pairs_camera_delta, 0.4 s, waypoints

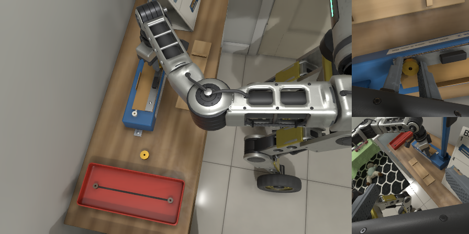R 166 -560 700, -38 90 22, -75 -44 49, 110. L -50 -166 915, 6 38 92, -62 74 -27, 25. Base. Camera 847, -6 -38 -92

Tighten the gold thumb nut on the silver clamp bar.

R: position x=+0 y=+0 z=+0 | L: position x=+0 y=+0 z=+1 rotation rx=+0.0 ry=-0.1 rz=-0.2 grip=+13 | base forward=+0 left=+0 turn_left=+0.0
